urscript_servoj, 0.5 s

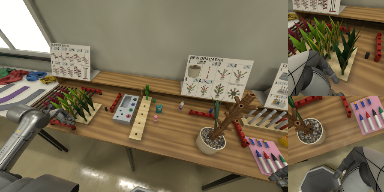R joints 34 122 -74 123 -48 46 -139, 297 -391 269, -35 75 -55, 47 -37 -80, 14, tips 15 29 134, 16 72 136, 7 47 80, -11 44 71. L joints -22 45 23 128 50 -78 59, 402 525 148, 11 -48 -87, -74 -63 25, 12, tips 15 -31 134, 17 -70 135, 7 -47 79, -11 -43 71. Torso joints 748. Base. Camera 132 18 712, 71 16 -68, 22 -98 0
servoj([0.5859, 2.1353, -1.2963, 2.1508, -0.8433, 0.7989, -2.4252]) # right
rq_move(221) # right
set_thumb([0.015, 0.029, 0.134]) # right
set_index([0.016, 0.072, 0.136]) # right
set_middle([0.007, 0.047, 0.080]) # right
set_ring([-0.011, 0.044, 0.071]) # right
servoj([-0.3829, 0.7839, 0.3991, 2.2260, 0.8791, -1.3634, 1.0305]) # left
rq_move(226) # left
set_thumb([0.015, -0.031, 0.134]) # left
set_index([0.017, -0.070, 0.135]) # left
set_middle([0.007, -0.047, 0.079]) # left
set_ring([-0.011, -0.043, 0.071]) # left
set_torso([0.748])
set_base([0.000, 0.000, 0.0000])

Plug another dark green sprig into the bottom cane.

servoj([0.5832, 2.1302, -1.2996, 2.1495, -0.8463, 0.7930, -2.4260]) # right
rq_move(220) # right
set_thumb([0.016, 0.029, 0.134]) # right
set_index([0.017, 0.073, 0.135]) # right
servoj([-0.3085, 0.5875, 0.3000, 2.2036, 0.4072, -1.3345, 1.2569]) # left
rq_move(219) # left
set_thumb([0.015, -0.029, 0.134]) # left
set_index([0.017, -0.072, 0.135]) # left
set_middle([0.007, -0.047, 0.081]) # left
set_ring([-0.010, -0.043, 0.071]) # left
set_torso([0.751])
set_base([0.000, 0.000, -0.0001])
